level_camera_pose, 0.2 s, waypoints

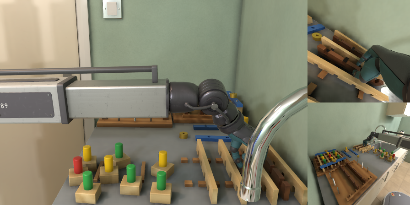R 248 374 689, 1 99 16, 100 -1 -1, 3, tips 15 31 122, 16 63 122, 6 36 87, -9 32 78, -18 32 70. Base. Camera 1338, 0 29 96, 100 -1 0
R562594422501599516600499499003t500500500i500500500m500500500r500500500l500500500 B500500500

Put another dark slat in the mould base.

R562594422501599516600499500002i500502500l500500501 B500499500
